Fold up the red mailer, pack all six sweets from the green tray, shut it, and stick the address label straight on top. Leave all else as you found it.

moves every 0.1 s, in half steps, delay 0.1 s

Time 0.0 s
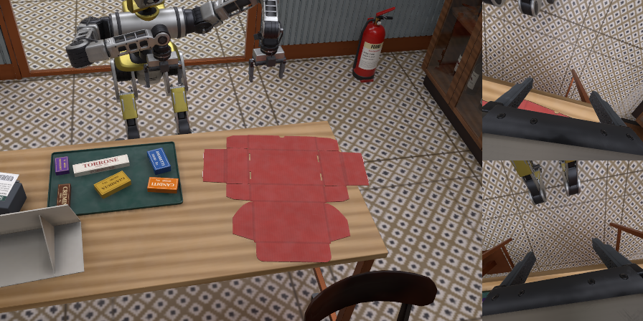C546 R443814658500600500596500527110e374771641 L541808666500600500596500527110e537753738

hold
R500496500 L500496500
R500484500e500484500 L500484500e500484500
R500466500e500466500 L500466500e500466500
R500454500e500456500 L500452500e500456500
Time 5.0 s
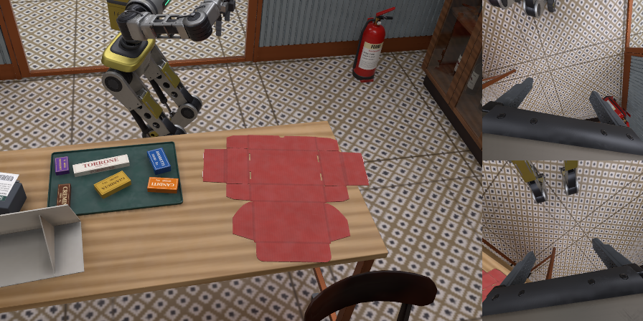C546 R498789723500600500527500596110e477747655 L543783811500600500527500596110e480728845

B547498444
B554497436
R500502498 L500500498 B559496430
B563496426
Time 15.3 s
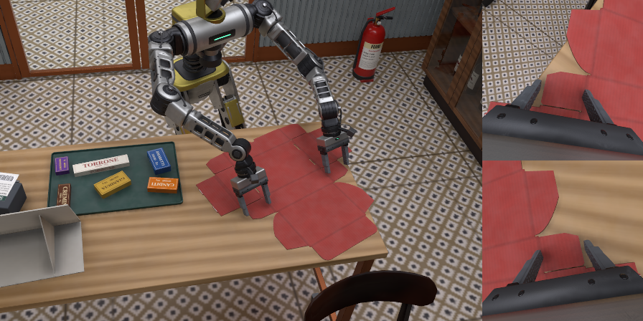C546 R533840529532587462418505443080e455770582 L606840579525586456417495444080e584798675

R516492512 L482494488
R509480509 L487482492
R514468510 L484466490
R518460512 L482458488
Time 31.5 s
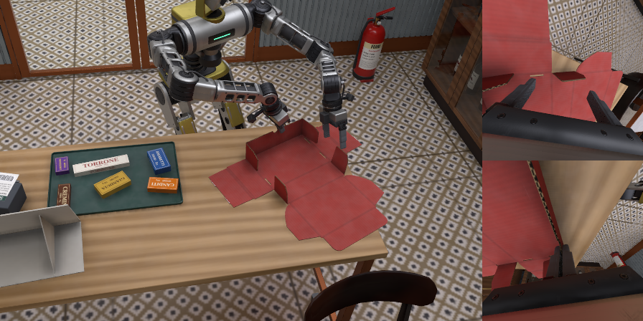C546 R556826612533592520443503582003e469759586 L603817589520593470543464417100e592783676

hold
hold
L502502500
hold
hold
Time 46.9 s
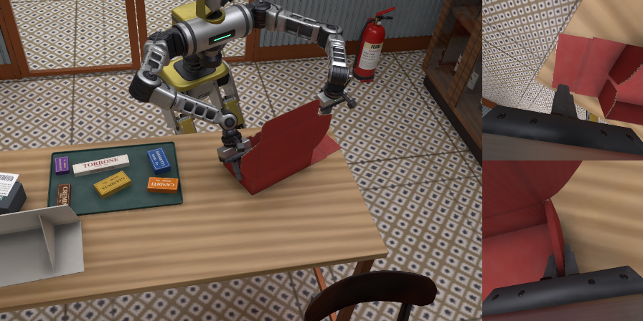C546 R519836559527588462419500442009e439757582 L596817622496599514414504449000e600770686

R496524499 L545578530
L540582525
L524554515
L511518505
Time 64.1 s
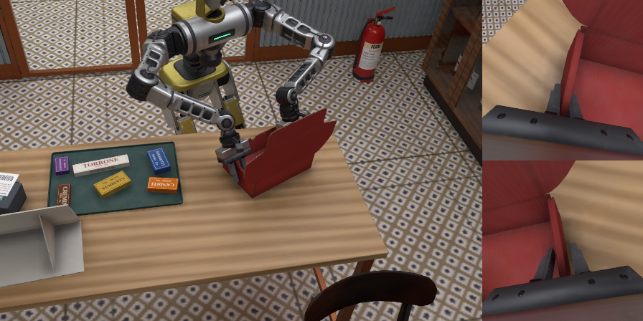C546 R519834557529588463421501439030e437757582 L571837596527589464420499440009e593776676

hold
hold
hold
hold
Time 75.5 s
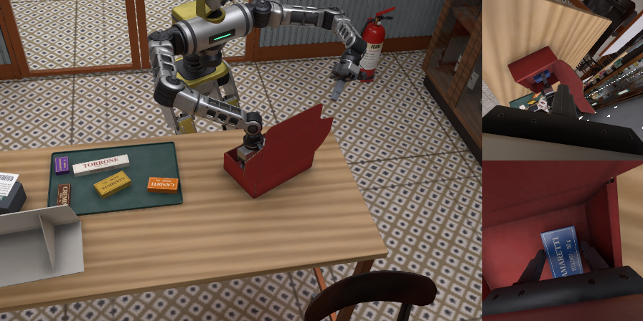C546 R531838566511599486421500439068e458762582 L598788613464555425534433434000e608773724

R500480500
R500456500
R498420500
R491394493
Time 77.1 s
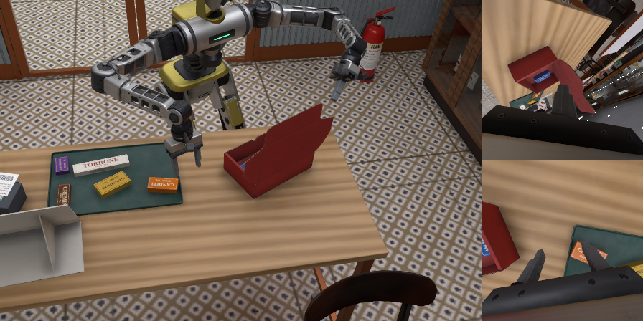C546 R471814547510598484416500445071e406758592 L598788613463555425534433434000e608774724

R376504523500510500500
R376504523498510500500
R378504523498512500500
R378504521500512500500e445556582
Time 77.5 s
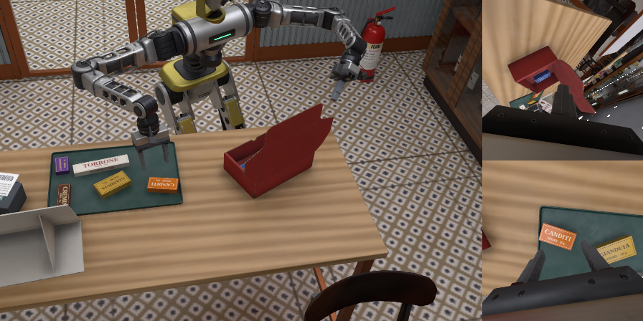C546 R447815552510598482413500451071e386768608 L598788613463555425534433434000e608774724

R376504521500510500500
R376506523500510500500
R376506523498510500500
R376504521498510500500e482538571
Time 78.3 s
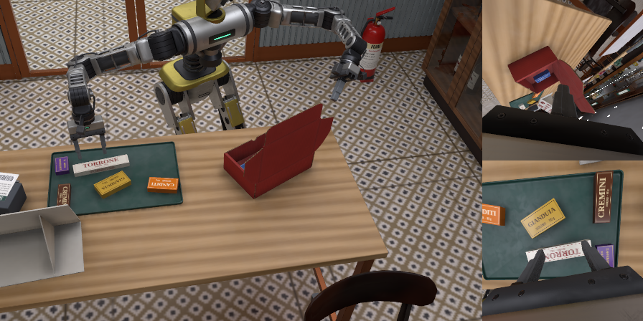C546 R390817563508597478406500466071e373787641 L598788613464555425534433434000e608773724

R376504523498512500500e496504531
R384504522498510500500e497500521
R427502512500506502500
R476500503
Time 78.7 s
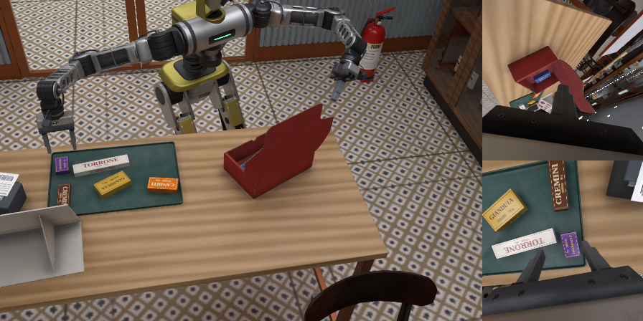C546 R364818568507597476404501473071e372788648 L598788613464555425534433434000e608774724

hold
hold
hold
hold
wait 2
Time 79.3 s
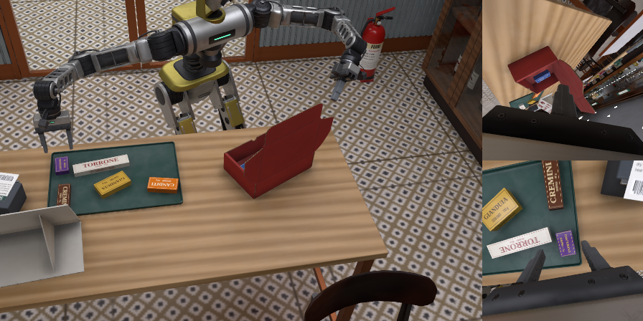C546 R364818568506597477404500473071e372788648 L598788613464555425534433434000e608774724

R500498498
hold
R500500500
hold
R499518504500500500495
R493548511
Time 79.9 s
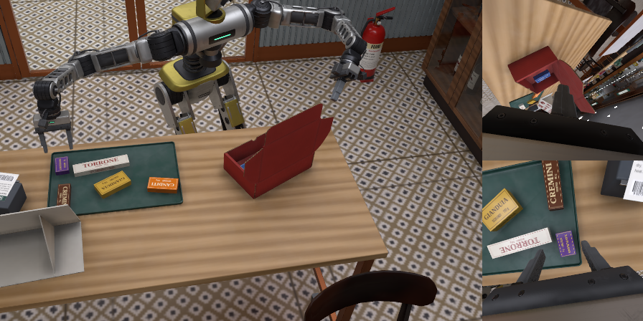C546 R364818568506597477404500473071e372788648 L598788613464555425534433434000e608774724

R492568513e506524525
R495576509498500500495e507526519
R498566502e508524513
R498546500500500500495
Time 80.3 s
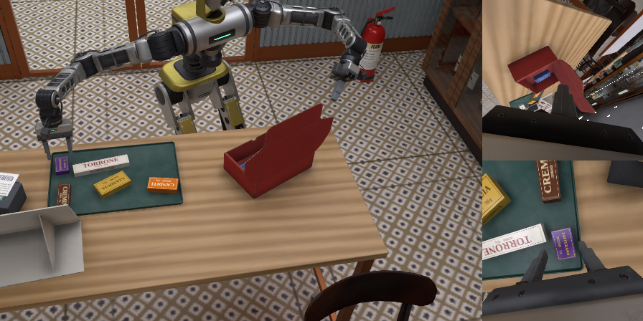C546 R363831570506597477404500473061e373792652 L598788613464555425534433434000e608774724

R500526500
R500512500500500500495
R500502502
R500498502500500500495
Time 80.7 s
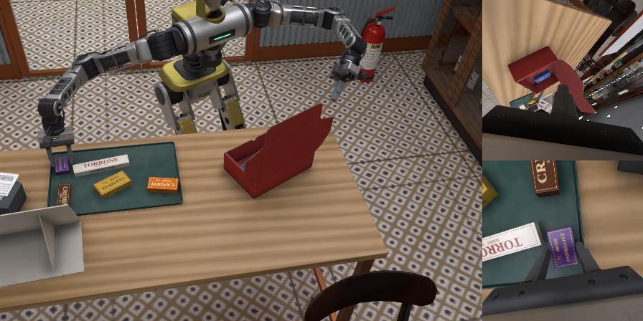C546 R362838570506597477404500473051e373794653 L598788613464555425534433434000e608773724

R500498500
R500500500500500500495
hold
hold
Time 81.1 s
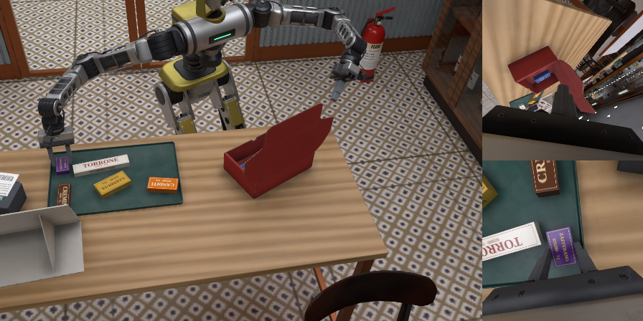C546 R362838570506597477404500473044e373794653 L598788613464555425534433434000e608773724

R500472500
R502420500500500500495e492478489
R525394494500498500500e493476481
R563410487500494500500e496482472
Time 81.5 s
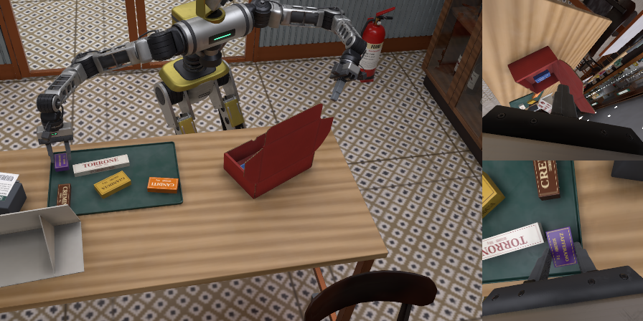C546 R362830570506597476404500473043e373792652 L598788613464555425534433434000e608774724

R594442479500492500500
R614472476502490500500
R624492475502490498500e503490461
R627498472500490498500e506490453
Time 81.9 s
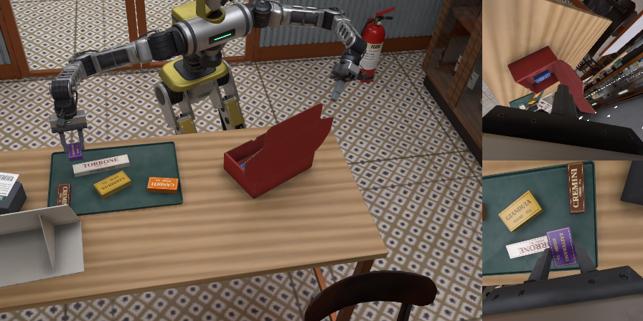C546 R381816566507597477405499468043e372788646 L598788613464555425534433434000e608774724

R627496472500488498500e508484444
R628494474500488500500e511476436
R626496474500490500500
R626496474500490498500
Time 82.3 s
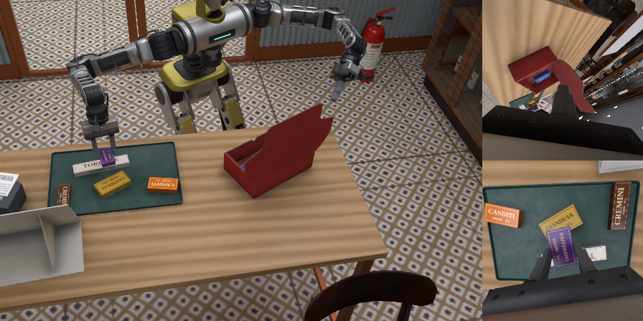C546 R408815560509597478408499460043e374784634 L598788613464555425534433434000e608773724

R626496474500488498500
R626496474500488498500
R628496474500488498500
R627494472498490500500
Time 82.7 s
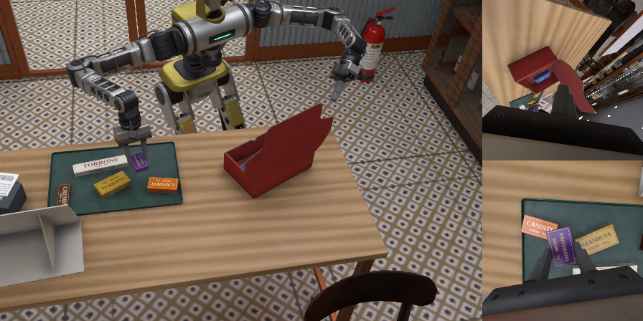C546 R436814555511597479412500453043e380773617 L598788613464555425534433434000e608774724

R627494472498490500500
R626496474500490498500e584448424
R626496474500488498500e592448433
R628494474500488498500
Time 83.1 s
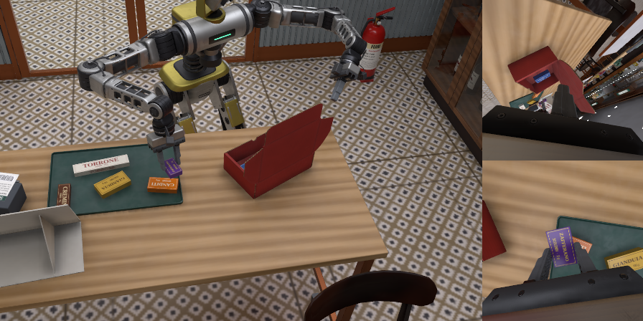C546 R463814549512597480416499446043e395762598 L598788613464555425534433434000e608773724

R627494486498490498500
R628496504498492498500
R623498525500494498500
R616500549
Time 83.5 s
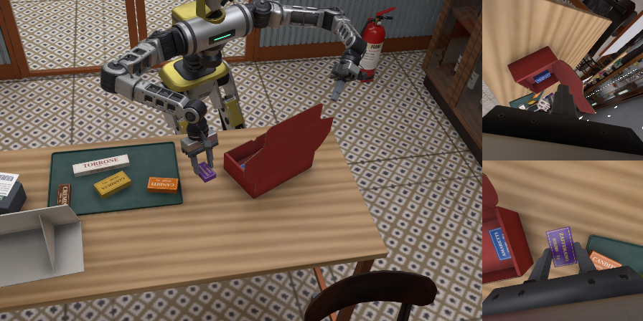C546 R491813546514597480420499440043e417754587 L598788613464555425534433434000e608774724

R608502566e585480486
R605504574e586480492
R604504576e591484498
R604504576e593490503
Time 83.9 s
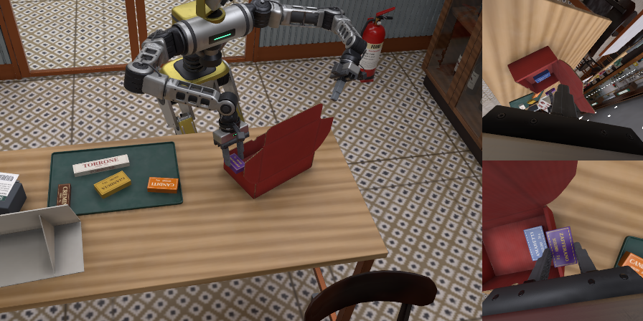C546 R512813557515597481421500439043e437750583 L598788613464555425534433434000e608773724

R603504574e600492510
R603504574
R579502560
R536502529
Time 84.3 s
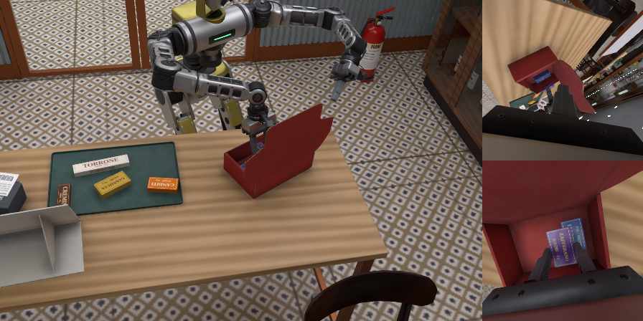C546 R538814575514597481421500439043e459748585 L598788613464555425534433434000e608774724

hold
hold
hold
hold
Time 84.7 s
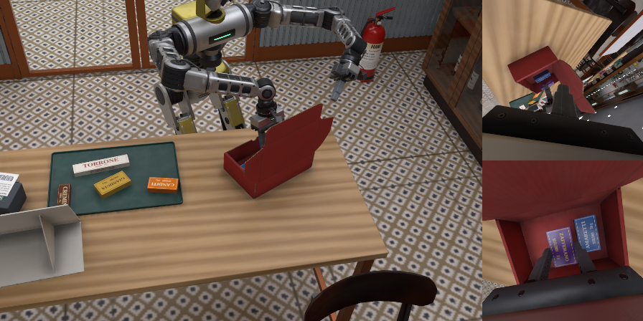C546 R542815579515597481421500439043e463748586 L598788613464555425534433434000e608774724

R500538498
R500578498
R500596500
R500588500
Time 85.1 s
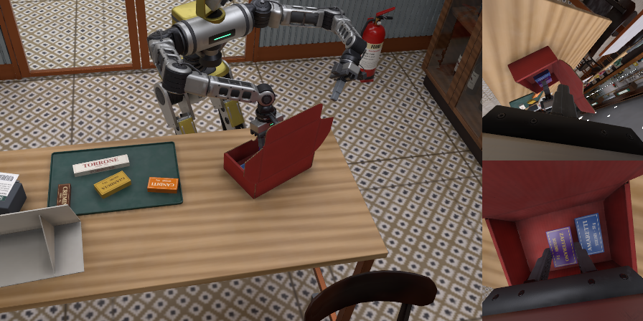C546 R542823579515597481421500439043e464752586 L598788613464555425534433434000e608774724

R500564500
R500538502500500500514
R500516502498500500511
R500506500
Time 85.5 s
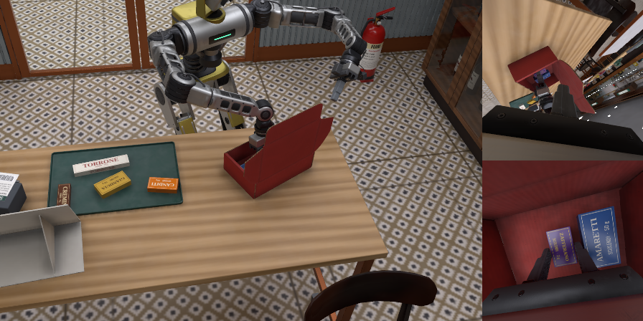C546 R542837579515597481421500439058e466760585 L598788613464555425534433434000e608774724

hold
R500496500
R500480500
R500456500
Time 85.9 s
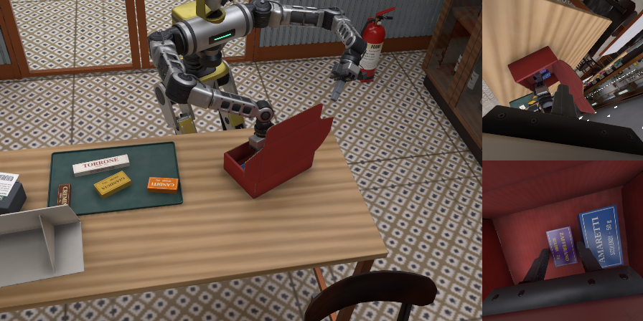C546 R542838579515597480421499439054e467760585 L598788613464555425534433434000e608774724

R498418498e486452504
R491392493
R460406471
R426440446
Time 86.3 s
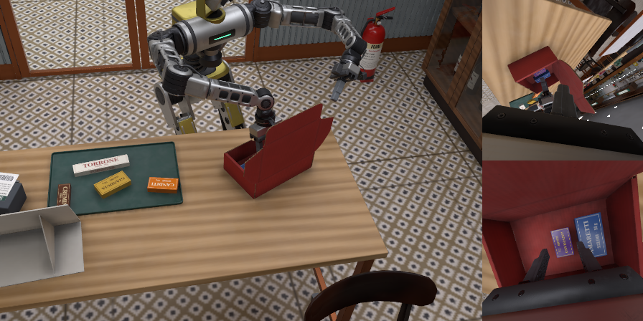C546 R542822578515597480421500439054e464751586 L598788613464555425534433434000e608774724

R405472428
R398492423
R396500422
R396500422500500500530e409512502
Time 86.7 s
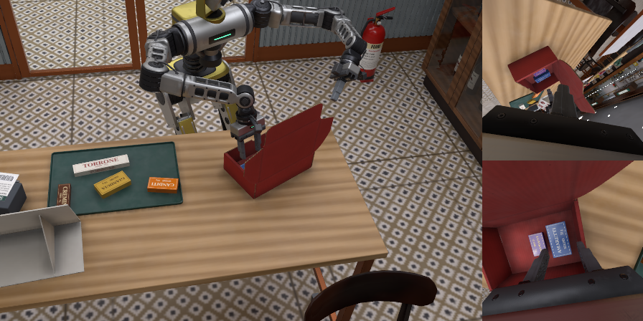C546 R523813565515597480421500439054e444749583 L598788613463555425534433434000e608774724

R393502426e414514508
R388502435500504502500e415514514
R378504452500526502500e410512523
R373504471500552500500
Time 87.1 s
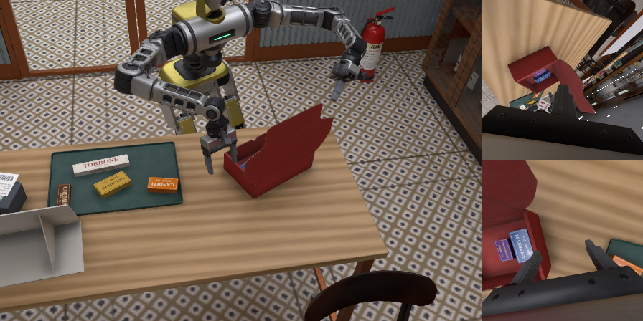C546 R499814549515597480420500440084e424753585 L598788613464555425534433434000e608774724

R369506488500566500500
R367506498500568500500
R367506502500570500500
R365508503500570502500
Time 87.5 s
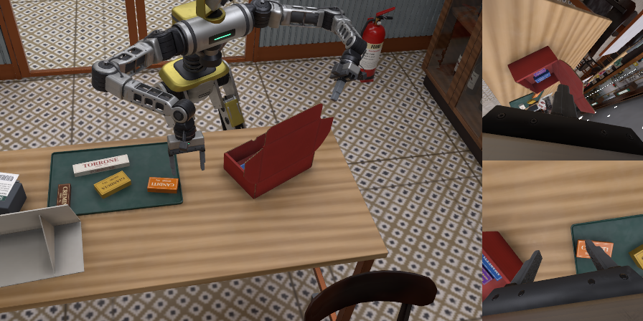C546 R471815546506597476402501479084e404757593 L598788613463555425534433434000e608774724

R365508503500570502500
R365508505500570502500
R365506505500570500500
R367506504500570500500
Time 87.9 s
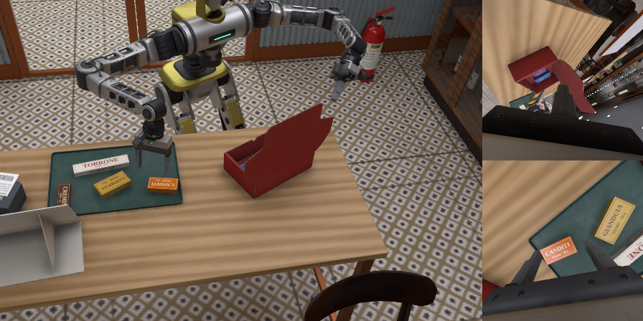C546 R442816547493597477405500531084e389766604 L598788613463555425534433434000e608774724

R366506507500570502500
R376506507500566502500e474534542
R422504505500540502500
R474500500500514502500
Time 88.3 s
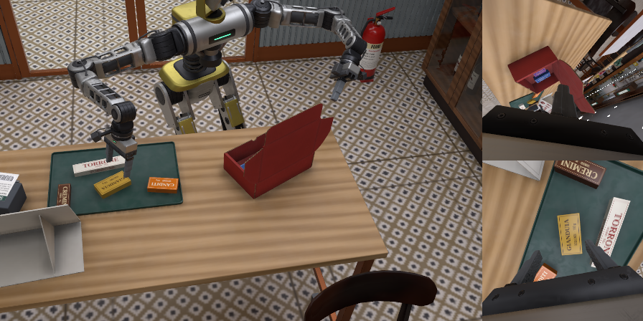C546 R413818549483597483433501574084e380773616 L598788613464555425534433434000e608774724

R498498498
hold
R502506500500500500495
R500532498
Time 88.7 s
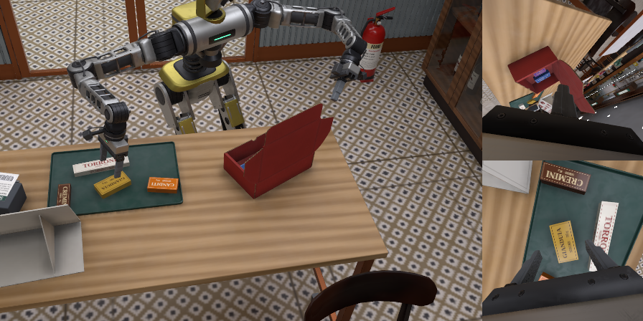C546 R410818549481597485437500578084e380774616 L598788613464555425534433434000e608774724

R498560498
R498574498500498500495
R498572498
R500556500
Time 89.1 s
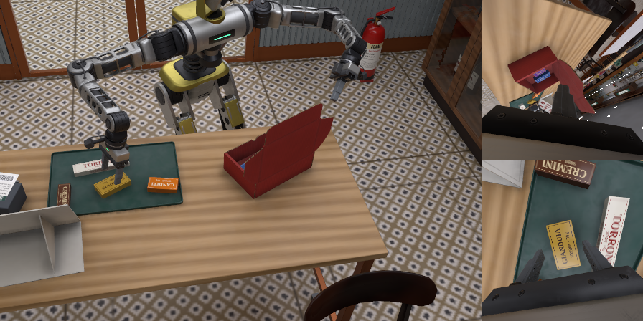C546 R410829548481597485437500578074e380774617 L598788613464555425534433434000e608774724

R500536500500500500495
R500516500
R500504500500500500495
hold
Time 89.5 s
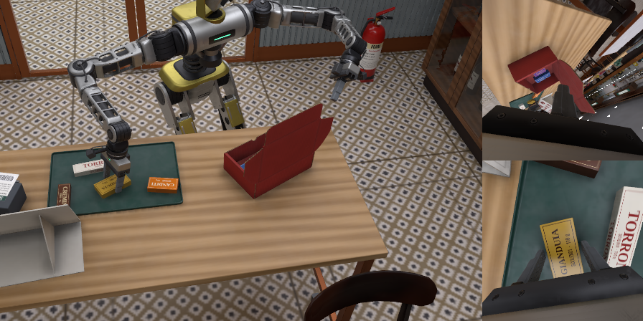C546 R409838548481597485437500578069e380774616 L598788613464555425534433434000e608774724

R500500500500500500495
hold
R500500500500500498495
hold
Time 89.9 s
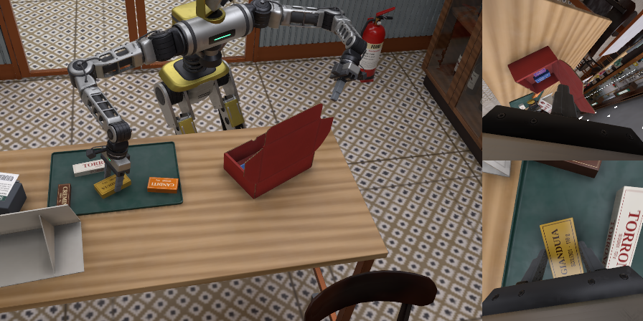C546 R409838548481597485437500578059e380774616 L598788613464555425534433434000e608774724

R502492500500500500500
R502448500
R508402499500498500495
R536396497500482500500
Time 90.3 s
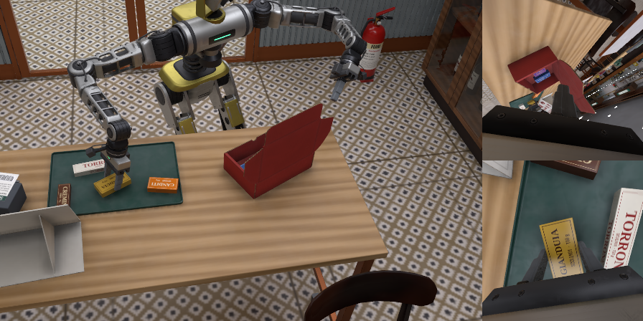C546 R410833548481597485437500578058e380774617 L598788613464555425534433434000e608774724

R570420492500462500500
R602454490500446502500
R620480489500436500500
R628492488500432500500
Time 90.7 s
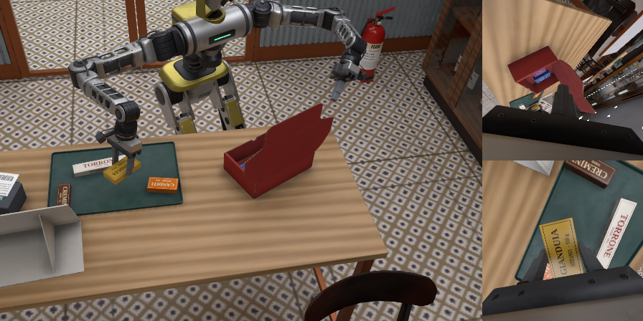C546 R423816547485597480420500559057e383770611 L598788613464555425534433434000e608774724

R630492488500430500500e550462451
R630492490500430498500e559458447
R630490490500432498500e564460451
R630494490500432498500e572464452
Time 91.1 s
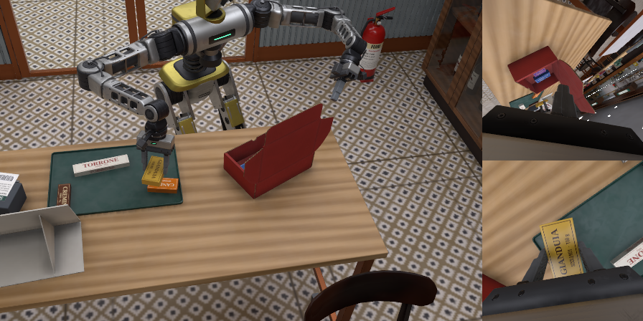C546 R451815544497597476401499511057e394762600 L598788613464555425534433434000e608773724

R630492492500430500500
R629492498500430500500
R628494506500434498500
R624496521500452498500
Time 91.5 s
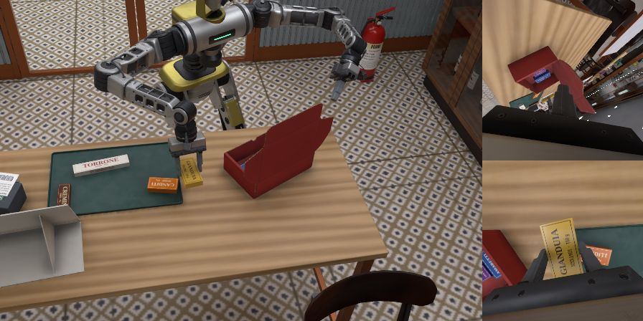C546 R479813543509597478408499460057e411755589 L598788613464555425534433434000e608774724

R618498538500474498500
R611500557498490498500e579480485
R604502568
R601500573
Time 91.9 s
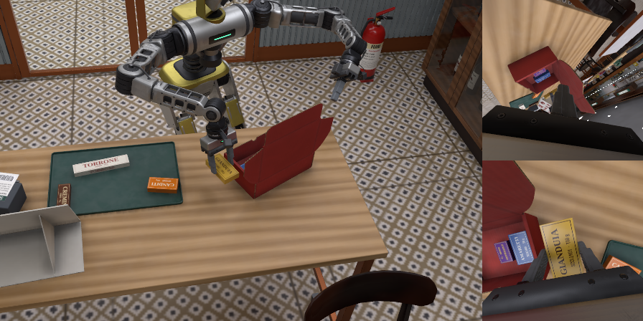C546 R505813551514597481421500439057e429752584 L598788613464555425534433434000e608774724

R601502575502500500500
R601502575
R601502575
R599502573e598490519
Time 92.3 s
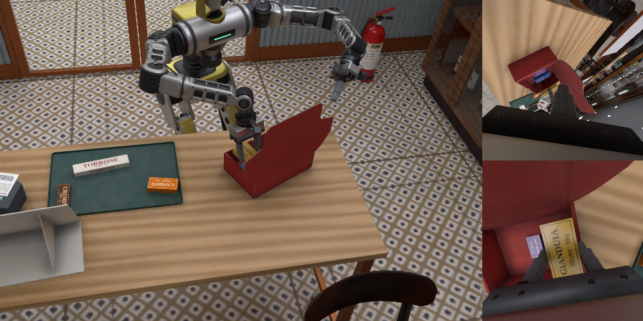C546 R528814566514597481421500439057e449750583 L598788613464555425534433434000e608774724

R599502573
R601502575
R594502570
R558500542
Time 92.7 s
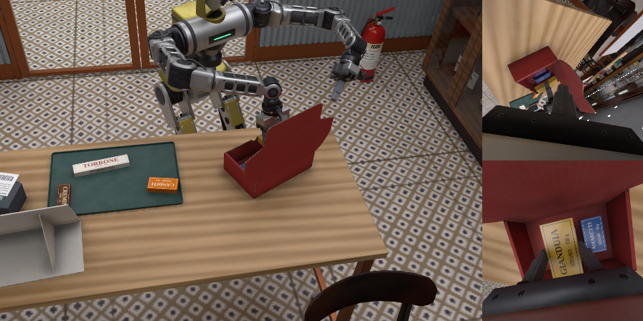C546 R550814582514597481421500439057e471749589 L598788613464555425534433434000e608773724

R518500514
hold
hold
R500498500
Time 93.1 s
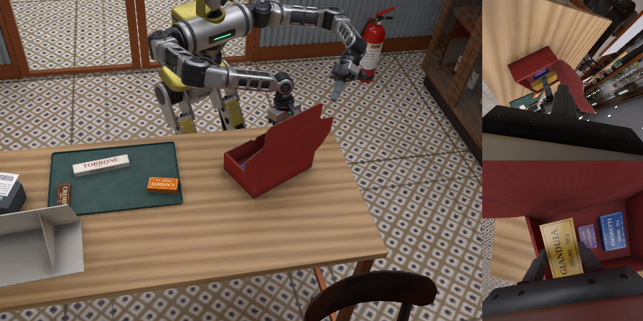C546 R557815588515597481421500439057e478750592 L598788613464555425534433434000e608773724

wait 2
R498498500
hold
R500498500
hold
